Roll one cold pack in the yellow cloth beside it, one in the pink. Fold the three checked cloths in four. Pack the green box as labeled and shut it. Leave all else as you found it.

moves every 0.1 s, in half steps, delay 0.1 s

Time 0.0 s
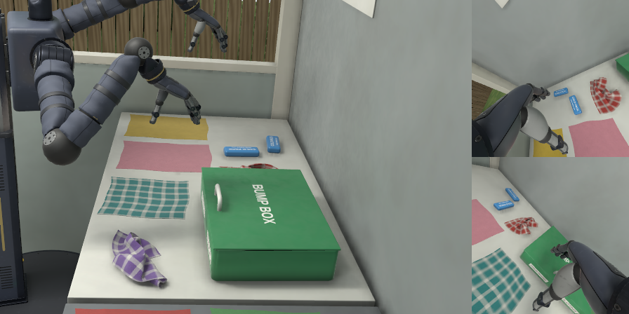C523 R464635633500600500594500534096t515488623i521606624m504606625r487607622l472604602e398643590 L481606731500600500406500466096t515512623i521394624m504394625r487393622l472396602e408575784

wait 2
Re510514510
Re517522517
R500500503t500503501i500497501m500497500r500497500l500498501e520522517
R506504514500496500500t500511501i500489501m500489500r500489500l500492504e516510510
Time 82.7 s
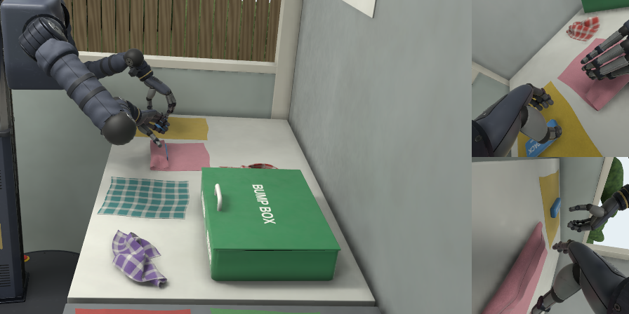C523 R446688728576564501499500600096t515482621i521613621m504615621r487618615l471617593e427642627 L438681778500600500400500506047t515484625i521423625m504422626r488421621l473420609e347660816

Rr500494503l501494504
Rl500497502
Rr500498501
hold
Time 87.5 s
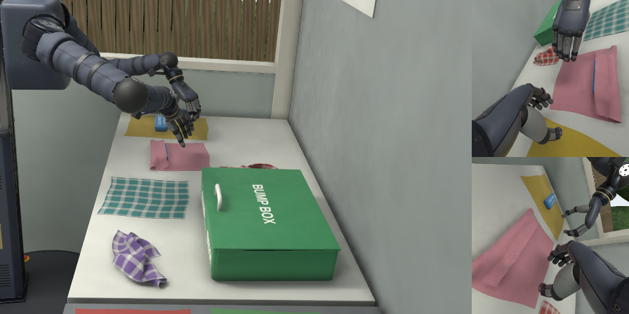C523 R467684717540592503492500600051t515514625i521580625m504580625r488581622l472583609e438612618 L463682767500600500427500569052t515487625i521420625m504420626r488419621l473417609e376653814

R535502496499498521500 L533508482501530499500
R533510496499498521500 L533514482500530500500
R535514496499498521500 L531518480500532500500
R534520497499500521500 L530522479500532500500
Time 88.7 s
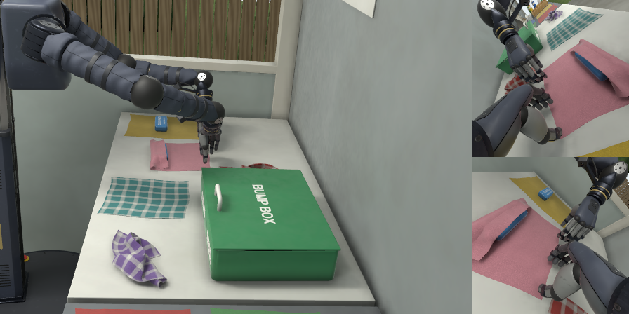C523 R485696715501600500488500599052t515513625i521580625m504580625r488581622l472583609e444618635 L480696756500600500479500598052t515487625i521420625m504420626r488419621l473417609e401644796

R501502501
hold
hold
R500502500 L500504500
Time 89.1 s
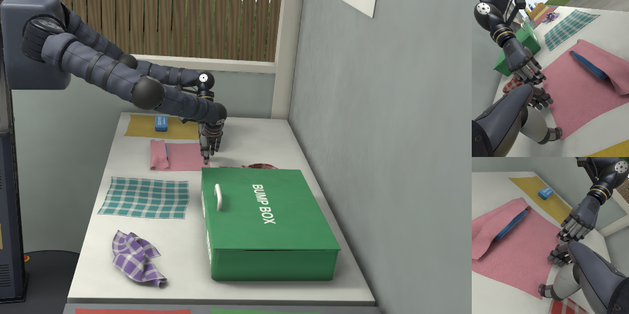C523 R486697716500600500488500599052t515513625i521580625m504580625r488581622l472583609e444619637 L480697755500600500482500598052t515487625i521420625m504420626r488419621l473417609e403643794

R500506500 L500508500
R500510500 L500512500
R500512500 L500512500
R500512500 L500514500
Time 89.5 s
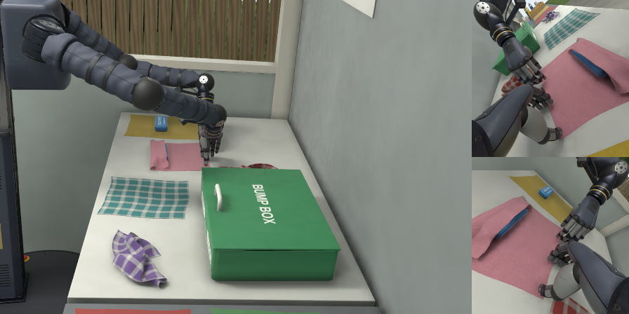C523 R486699716500600499488501599052t515513625i521580625m504580625r488581622l472583609e444619637 L480699755500600500481500598052t515487625i521420625m504420626r488419621l473417609e403643793

R500510500 L500512500
R500510500 L500510500
R500508500e501498504 L499508499
R499506499 L499506499
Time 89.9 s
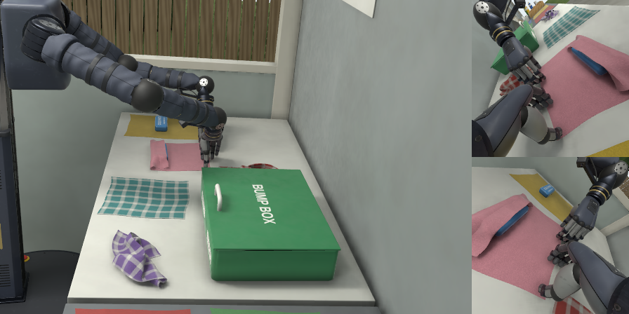C523 R486701716500600500488500599052t515513625i521580625m504580625r488581622l472583609e444621638 L481701755500600500481500598052t515487625i521420625m504420626r488419621l473417609e403643792

R500504500 L500504500
Lm500499500
L499504501
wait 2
R500502500t500505500i500495500m500495500r500495500l500494500 L500504500t500495500i500505500m500505500r500505500l500504500
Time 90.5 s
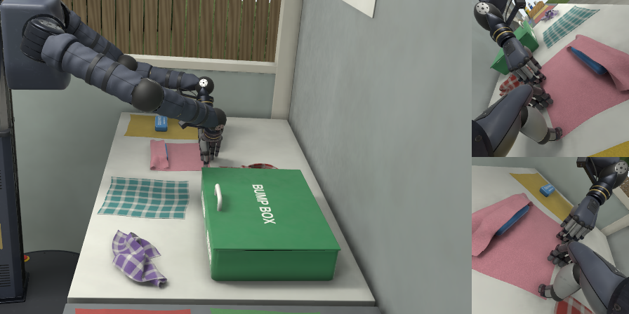C523 R486702716500600500488500599052t515513625i521580625m504580625r488581622l472583609e444621639 L480702755500600500481500598052t515487625i521420625m504420625r488419621l473417609e403644792

R500502503 L500504497
Rt500505500i500495500r500495500l500494500 Lt500495500i500505500
R500504503t500505500i500495500m500495500r500495500l500494500 L500504497t500495500i500505500m500505500r500504500l500504500
R500504503i500495500m500495500r500495500l500494500 Li500505500m500505500r500504500
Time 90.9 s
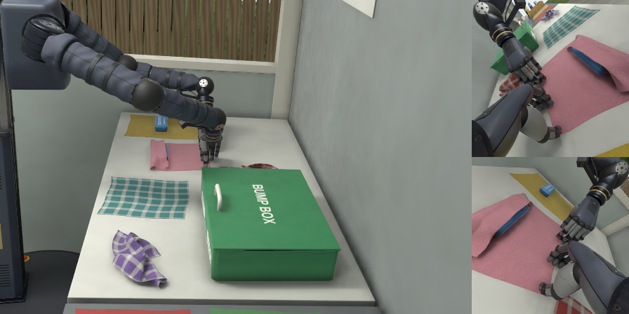C523 R485702716500600499488501599044t515517625i521576625m504576625r488576622l472576609e444621639 L481701755500600500481500598044t515483625i521424625m504424625r488424621l473421609e403644792

R499504504t500504500i500495500r500494500l500494500 L500504497t500496500i500505500m500505500r500504500l500504500
R500504503t500505500i500495500m500495500r500494500l500495500 L501506499t500495500i500505500m500505500r500504500l500504500
R500504503t500505500i500494500m500496500r500494500l500495500 L501506499t500495500i500506500m500505500r500504500
R500504503t500505500i500494500m500496500r500494500l500495500 L501506499t500495500i500506500m500505500r500504500l500504500
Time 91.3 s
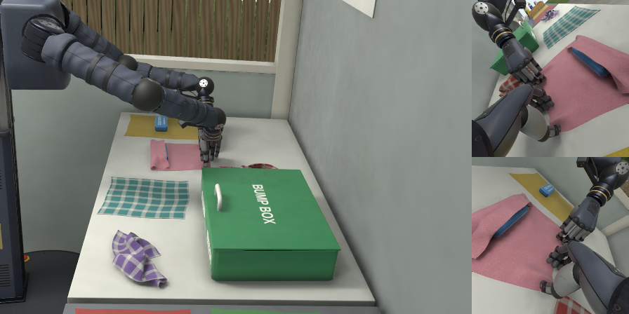C523 R485701717500600500488500599034t515522625i521572626m504569625r488568622l472568609e444621640 L481701754500600500481500598033t515478625i521429626m504431625r488430621l473427609e403643791

R500504503t500506499i500493499m500495500r500494500l500495500 L501506499t500495500i500507500m500505500r500504500l500504500
R500504503t500506499i500493499r500494500l500495500 L500506500t500495500i500507500m500505500r500504500l500504500
R500504503t500505500i500493499m500495500r500494500l500495500 L500506500t500494500i500508499m500505500r500504500l500505500
R500504503m500495500r500494500l500495500 L500506500t500494500i500509499m500505500r500504500l500505500
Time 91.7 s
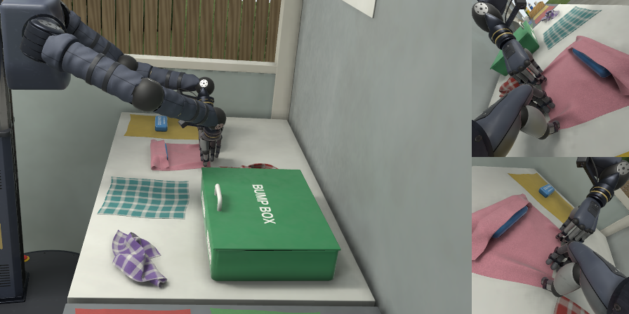C523 R485701718500600500488500599024t515528624i521569626m504564625r488561622l472563609e444621640 L481701753500600500482500598024t515473625i521432626m504436625r488434621l473431609e404643791

Rt500503500i500499499m500495500r500494500l500495500 L500506500t500495500i500504499m500505500r500504500l500505500
R499504501t500505500m500495500r500494500l500495500 L500506500t500494500m500505500r500504500l500506500
R500504503t500505500i500501500m500495500r500494500l500495500 Lt500494500m500505500r500504500l500506500
R500502506i500502501m500495500r500494499l501495500 L501506499t500494500m500505500r500504500l500506500
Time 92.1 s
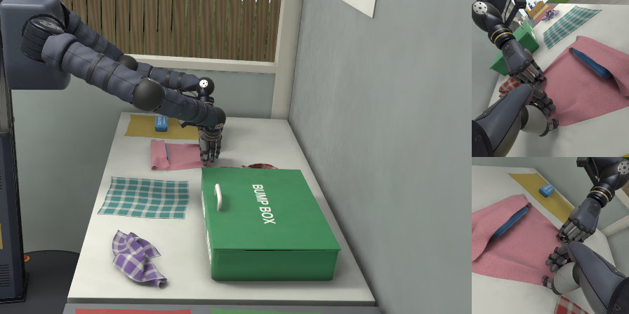C523 R485702718500600499489501599016t515532624i521567625m504559625r488554622l472557609e444621640 L481701753500600500481500598012t515467625i521437625m504442625r488439621l473437610e404643791

Rt500505500m500495500r500494499l501495500 L501506496t500494500m500505500r500504500l500506500
R500504506t500505500m500495500l500495500 L501506496t500494500m500505500r500504500l500506500
Rt500505500m500495500l500496500 L501506496t500493500m500506500r500504500l500506500
R499504504t500505500m500495500 L500506497t501492499m500506499r500504500l500506500
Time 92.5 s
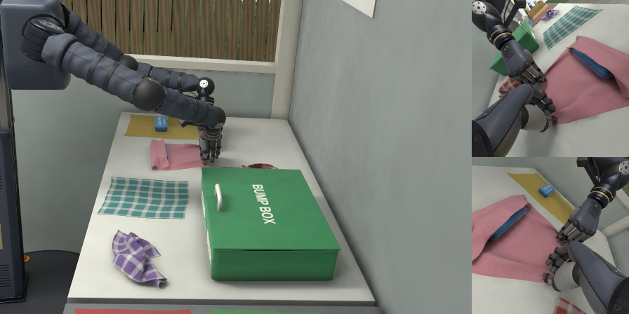C523 R485701719500600499488501599008t515537625i521568626m504553625r488548621l472551609e445621641 L481701752500600501481499598005t514462625i521437625m504447626r488444621l473445610e404643790

R500504503t500506500m500495500 L500506497t501494498i500501500m500502499r500504500l500501500
R501504504t500507500 L500508497t501489496i500505499m501504498r500504500l500500499
R501504504m500496499 L501508496t501487495i500506498m501505497
R499506504t501508497i500495499m500497498r500504500l500505500 Li500505499
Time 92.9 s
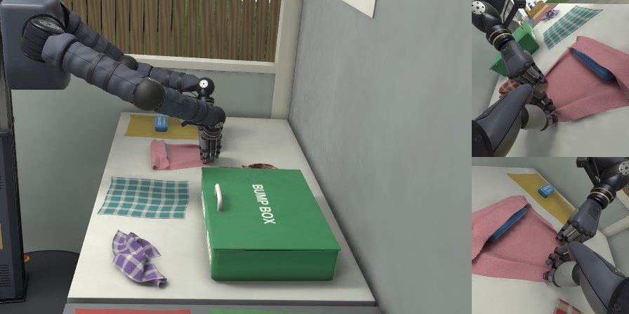C523 R485701720500600499488501599005t515539626i521568626m504550627r488547621l472549609e445621642 L481701751500600500481500598001t516460625i521440625m504448626r488449621l473448609e404643790

R499506504t501512495i499493498m500495497l500504500 L500506497
Rt501512495 L500506497
R500504503m501495498 L501504496
R501504504
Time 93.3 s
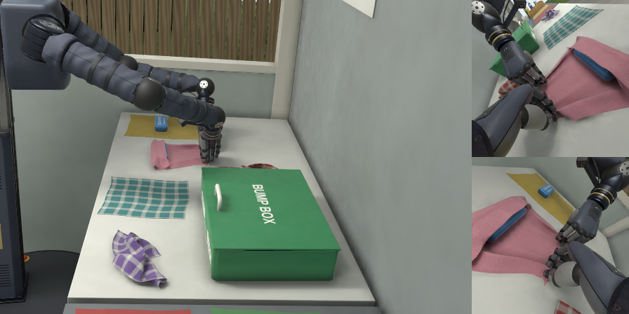C523 R485701720500600499488501599000t517544624i520562624m503549626r488551621l472553609e445621642 L481701751500600500481500598000t518457624i521442625m504449625r488450621l473448609e404643789

R500504506 L501504496
hold
R499504504 L501504496
hold
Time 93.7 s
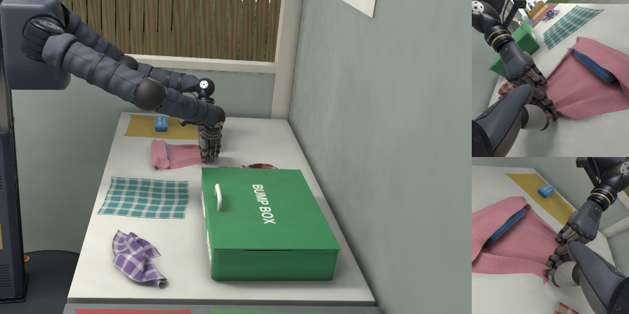C523 R485701721500600500488500599000t517544624i520562624m504549626r488551621l472553609e445621642 L481701750500600500482500598000t518457624i521442625m504449625r488450621l473448609e404643789

hold
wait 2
R500496500501500499500t499513495i500496499m500494497 L501496501500500497500t499486495i500504499m500505498
R497486500501500496500t500520491i500493498m501492496 L499488501500500494500t500479491i500508497m501507497
R494472500501500490500 L494474500501500490500
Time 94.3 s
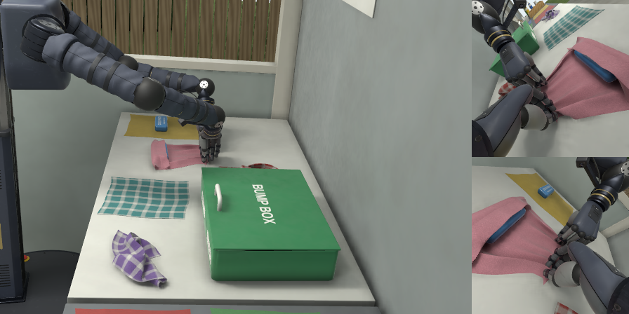C523 R485701721501600500488500599000t518545624i520562624m504549626r488551621l472553609e445621642 L481701750501600500482500598000t518456624i521441625m504449625r488450621l473448609e404644789

R492462500501500487500i500493498 L490462499503500489500
R487456499503500486500e503460466 L484456499503500486500
R486456497501500484500 L484456499501500484500
R483458497501500484500 L482460496501500484500
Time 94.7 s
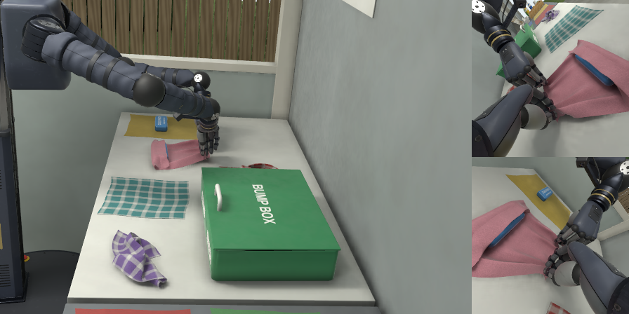C523 R483694721509600501488500599000t519548623i521561624m505549626r488551621l472553609e445615636 L480694749509600502482500598000t518454624i522441625m505449626r488450621l473448609e399646795

R479460499501500484500 L479460496501500484500
R475462497501500484500 L475462497504500484500
R470462496501500484500 L470462496504500484500
R466466494503500486500e496460476 L465466493503500486500
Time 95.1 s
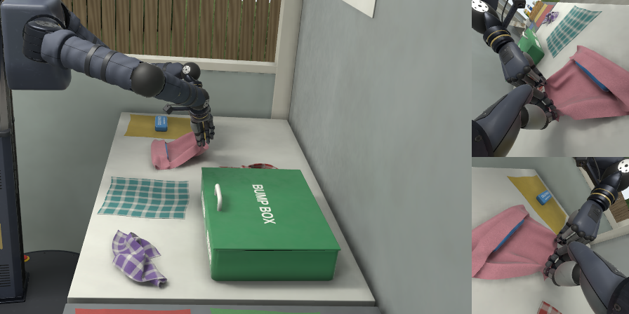C523 R480686720521598502489501599000t519548623i521561624m505549626r488551621l472553609e445606630 L476685749521598504481500598000t518454624i522441625m505449626r488450621l473448609e393649801

R462470493503500486500e494464477 L463468494501500484500
R460474494501500484500 L462474493501500484500
R458478494501500484500 L459478493503500486500
R456480493501500484500 L456480493504500484500
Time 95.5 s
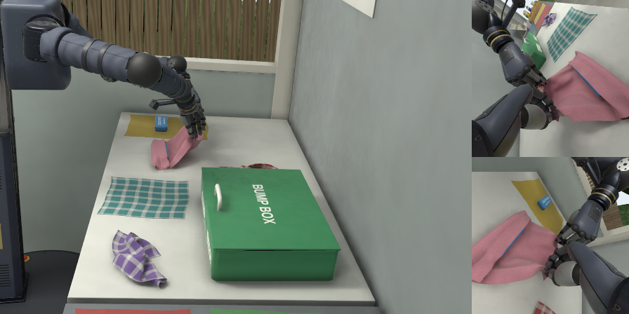C523 R472679719532595503489500599000t519548623i521562624m505549626r488551621l472553609e444599624 L469679748532594506481500598000t518454624i522441625m505449626r488450621l473448609e386652807

R456484493501500484500 L456484493503500483500
R456486493503500483500 L455488492503500483500
R453492493503498483500 L453490493503500486500
R452498492501500484500 L450498493503500486500
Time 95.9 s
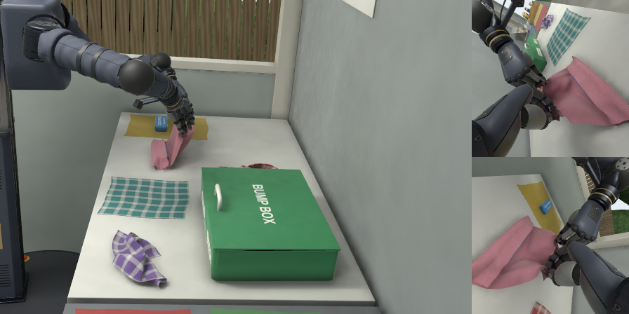C523 R463675718543590505489500599000t519548623i521562624m505549626r488551621l472553609e440603617 L460675746544590508481500598000t518454624i522441625m505449626r488450621l473448609e377654811

R453502493500500483500 L452504492503500483500
R453508493501500482500 L452508492503500483500
R453512493503500483500 L453510493504500484500
R455514492503500483500 L453514493504502484500
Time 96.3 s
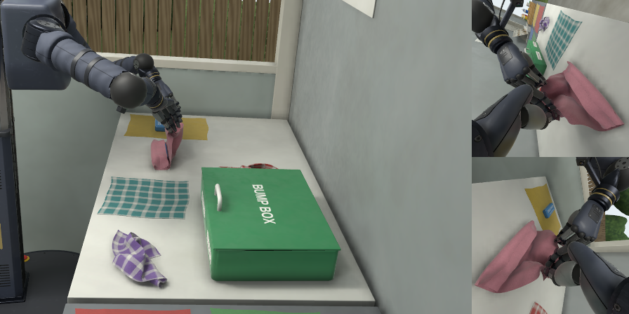C523 R454675716554584506489500599000t519548623i521562624m505549626r488551621l472553609e435612613 L450675745554584510481500598000t518454623i522441625m505450626r488450621l473448609e366657814

R456516493501500482500 L455518492503502483500
R458522494500500483500e482540496 L458522492503500483500
R458526494501500484500e480540497 L459526493504500484500
R463532494503500483500e476544499 L462532496504500484500
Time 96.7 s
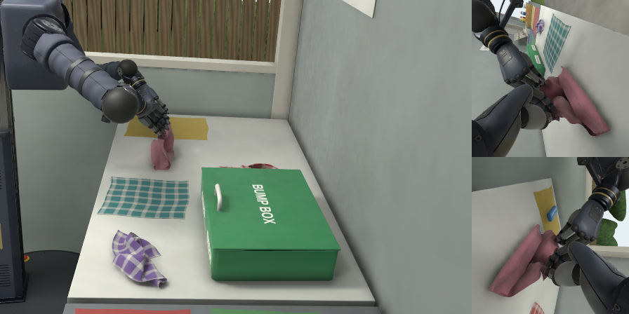C523 R445678715564576507489500599000t519548623i521562624m505549626r488551621l472553609e430621611 L441678743564576512482500598000t518454623i522440625m505450626r488450621l473448609e354659815

R466538494501500482500 L465538496503500483500
R470540496501500482500 L470540496503500483500
R475540497501500484500 L476542496503500483500
R480542497501500484500 L480544497503500483500
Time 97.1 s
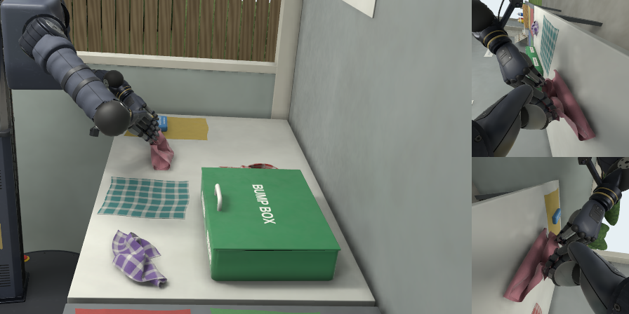C523 R438685714573568508489500599000t519548623i521562624m505548626r488551621l472553609e425631611 L434685742572568514482500598000t518454623i522440625m505450626r488450621l473448609e341661814

R483544497503498483500 L483544497503500483500
R486544497501498484500 L486544497504500484500
R489542497500500486500 L489542497503500486500
R493534499500500489500 L493534499503500489500
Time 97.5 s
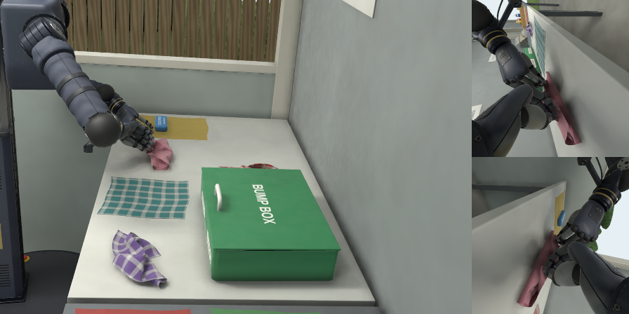C523 R435694713581559510488500599000t519548623i521562624m505548626r488551621l472553609e419639611 L430694741580558515481500598000t518454623i522440625m505450626r488450621l473448609e330663811

R494524500501500493500 L497524500501500493500
R497514500501500496500 L500512500
L500504500
hold
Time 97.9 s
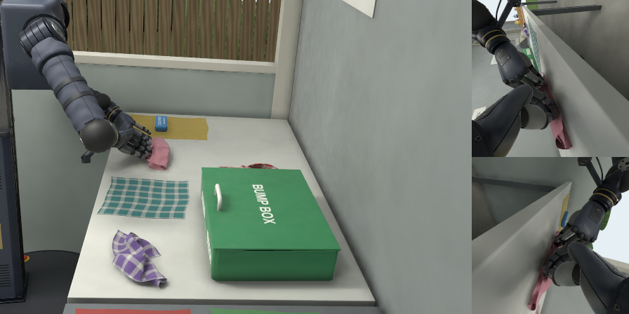C523 R433699713584553510489500599000t519548623i521562624m505548626r488551621l472553609e416643612 L430699741583553516482500598000t518454623i522440625m505450626r488450621l473448609e326663808

hold
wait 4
L499502501
R499500499e507496501 L496502501
R496500496500500503500 L493500504500500503500
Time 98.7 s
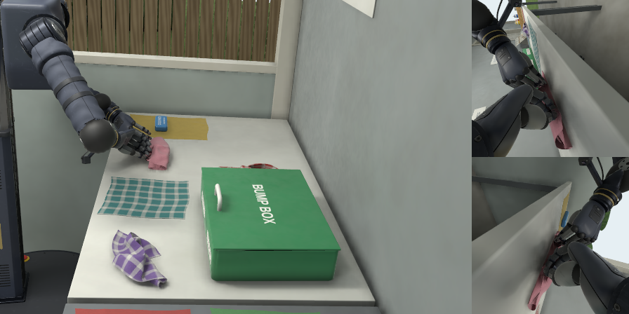C523 R433699713584553510489500599000t519548623i521562624m505548626r488551621l472553609e416643612 L429699741583553516482500598000t518454623i522440625m505450626r488450621l473448609e326663808

R493500496499500504500 L492500503
R490500493499500504500 L490500504500500503500
R489500494500500503500 L487500504499500504500
R489500494500500503500 L489500506499500504500
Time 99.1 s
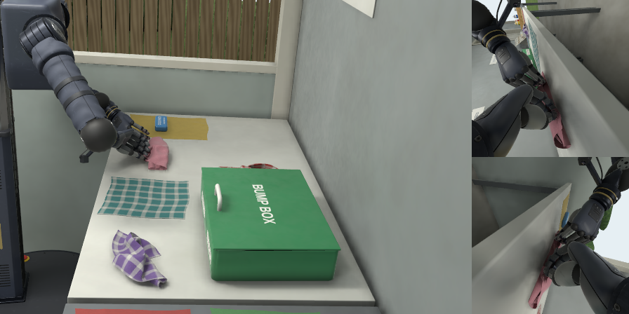C523 R432699712583555510489500599000t519548623i521562624m505548626r488551621l472553609e417642612 L427699742582555515482500598000t518454623i522440625m505450626r488450621l473448609e325663809

R490500496499500504500 L490500504
R493500496 L492500503500500503500
R496500496500500503500
L499500501
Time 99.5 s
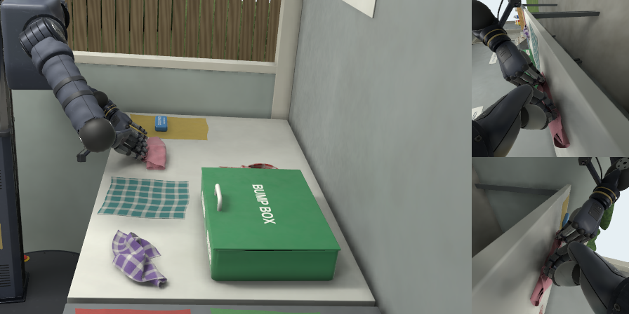C523 R430699711582557509489500599000t519548623i521562624m505548626r488551621l472553609e416642611 L425699743581557515482500598000t518454623i522440625m505450626r488450621l473448609e324661810

hold
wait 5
R499500499t498512494i500494498m500496497r500502501l500502500 L500502503t499486493i499507497m500503497r500498501l499498501
R500500497t497497499i500499500m499507499r499509501l500508501 L499502504t498501498i499500499m499494499r499490501l498492501
R500500494t496482501i500505501m499512498r500514500l499513501 L499500507t497517501i499493500m499484500r500485501l499487501
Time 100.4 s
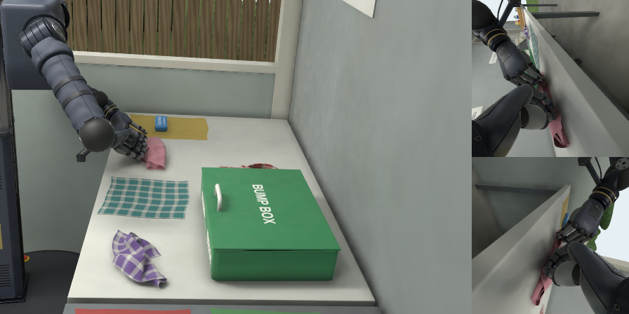C523 R430699710581558509488500599000t519548623i521562624m505548625r488552622l472554609e416641610 L425699743581557515482500598000t518454623i521440625m504449625r488449622l472446609e324661811

R500500494t496477502i500506501m500517500l500514500 Lt497522502i500492501m500483501r500488500l500485500
R500500494t496476502i500507501m500518501r500510500l501507499 L500498506t498521502i500492501m500486501r501491499
R500500494t499489501i500503501m500511501r500506500l501507499 L500500506t499510501m500494500r500494499l501493499
R500500494t500497500m500504500 L500500506t500503500
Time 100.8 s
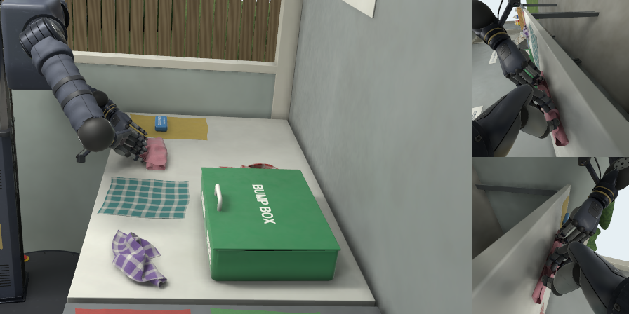C523 R430699709581558509489500599024t515528624i521568625m504565625r487566621l472567609e415641609 L425699744581557515482500598025t515473625i521432625m504433626r488435622l472432610e323660812

R500500494 L500500506
R500500494 L500498506
R500500494 L499500504
L500500503
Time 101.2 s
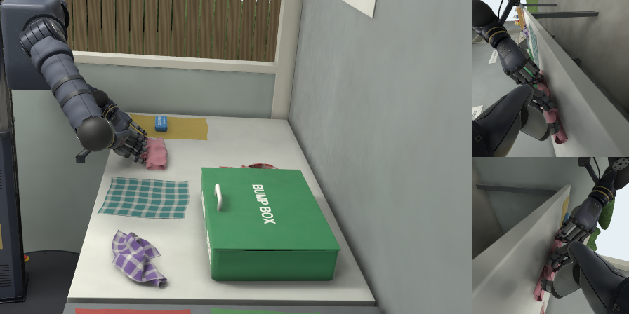C523 R430699708581558509488500599029t515525624i521569626m504569625r487569621l473571609e415640608 L425699745581557515482500598030t515476625i521431625m504431625r487431621l473429609e323660813

hold
hold
hold
R496498499500502503500 L496498499500496503500
R492494497500502506500 L489494497499494507500
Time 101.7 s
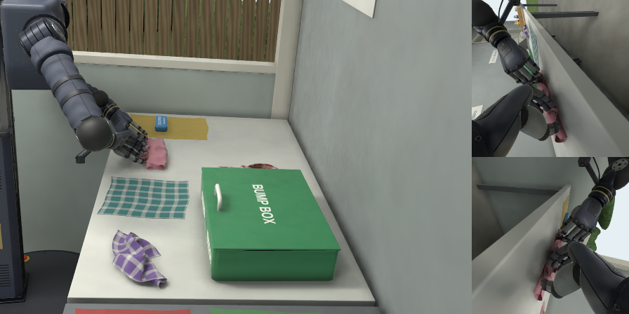C523 R430699708581558509489500599029t515525624i521569626m504569625r487569621l473571609e415640608 L425699746581557515481500598030t515476625i521431625m504431625r487431621l473428609e323660813

R484490496500504508500 L483490494497490508500
R480488494500504511500 L483488494496486510500
R486486494500506514500 L490486496493484513500
R496484496504510516500 L496484499487482516500
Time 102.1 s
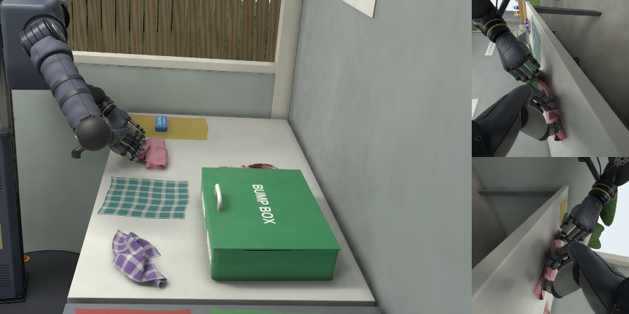C523 R426698706577563507491499600029t515525624i521569626m504569625r487569621l473571609e414639607 L422698745575563520473501596030t515476625i521431625m504431625r487431621l473428609e320661810

R503482497507512516500 L500482500483482514500
R504482499508514517500 L501482501480484514500
R504482499510514518500 L503482500480484514500
R504482499508514517500 L503482503480482514500
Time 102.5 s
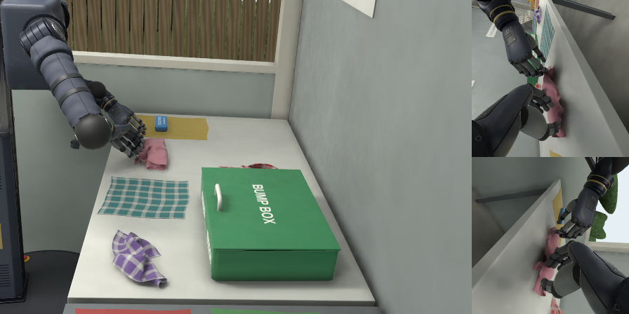C523 R426694706569572504501494600029t515525624i521569626m504569625r487569621l473571609e414638605 L421694745565573520461510592030t515476625i521431625m504431625r487431621l473428609e319663806

R506482497508514517500 L504482504477482514500
R507482496508514517500 L504482504477482514500
R508482497508514517500e508484494 L506480506480484514500
R510482499510514518500 L506482506480484514500
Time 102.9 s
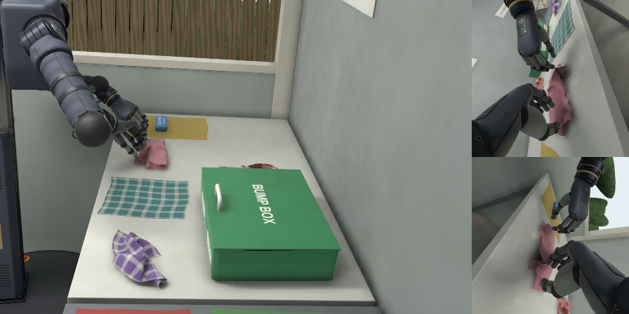C523 R427691705559580502512488599029t515525624i521569626m504569625r487569621l473571609e415636604 L422691746554583515448519583030t515476625i521431625m504431625r487431621l473428609e319664803

R514480500510514518500 L507482507480482514500
R514480500508512517500 L507480507480482514500
R517480500507512516500 L507480507480484514500
R517484500508512514500 L507482510482486513500
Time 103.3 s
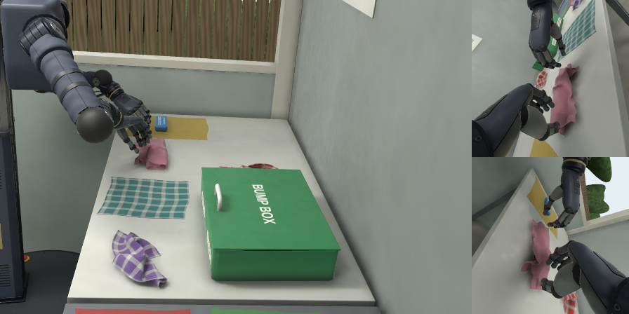C523 R430687705549587502524484596029t515525624i521569626m504569625r487569621l473571609e416632603 L423687747544590509436524573030t515476625i521431625m504431625r487431621l473428609e320666800

R516486501507510513500 L507488510486488508500
R510490501504506507500 L506490506492492506500
R506494500 L503494503494496503500
R501498499501500501500
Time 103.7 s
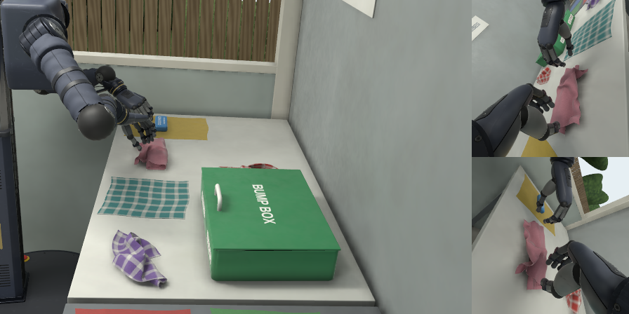C523 R432685705542591503531482593029t515525624i521569626m504569625r487569621l473571609e417630602 L424684748538593503429526565030t515476625i521431625m504431625r487431621l473428609e322667799

hold
hold
R500498494500504503500 L503498497500496503500t500504500i500496500m500497500r500496500l500496500
R501496487501506507500 L508494494499490507500t500512500i500488500m500488500r500487500l500488500
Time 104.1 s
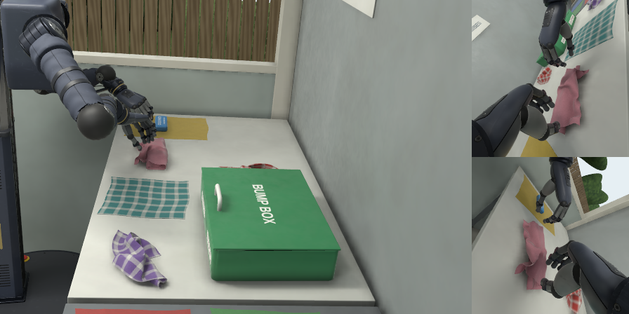C523 R432684705542591504531482593029t515525624i521569626m504569625r487569621l473571609e417629602 L424685748537593503429527565030t515476625i521431625m504431625r487431621l473428609e322667799

R504492479503510511500 L514488489497486511500t500520500i500480500m500481500r500481500l500481500
R508490472504514516500 L520486486496482516500t500525500i500475500m500478501r500481501l500479497
R508490466506516520500 L524488484494478517500t500520500i500481500m500481500r500483500l500485496
R510488465507516521500 L525490483493476518500r500488500l500492496
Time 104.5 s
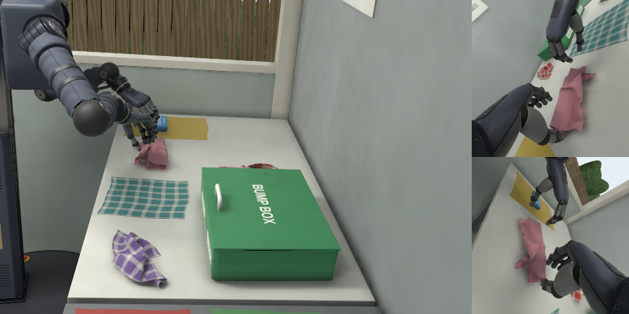C523 R433683700533594503540483590029t515525624i521569626m504569625r487569621l473571609e416626598 L427682746528596504420521555075t515498625i521407626m504409626r487410622l472406608e327671791

R510488462506516520500 L524492482494476520500e557518449
R511490460506518520500 L524492482494476520500e564510467
R511492460506518520500 L525496480494476520500r500499500e566506482
R513492462506516520500 L525498480494476520500e565502486
